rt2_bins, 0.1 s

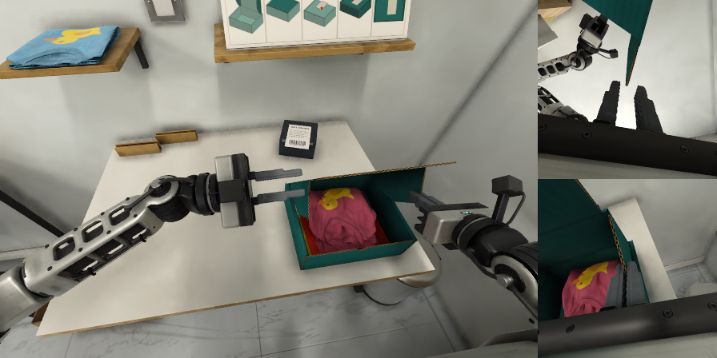R 349 -354 956, 88 -2 -47, -4 -100 -4, 2. L 339 -85 1060, -7 -99 12, 79 1 61, 21. Base. Head -8 50. Camera 116 -10 1346, 64 -9 -77, -14 -99 0

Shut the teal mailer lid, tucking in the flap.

0 128 128 128 128 128 128 247 128 122 130 128 126 128 207 128 128 128 128 128
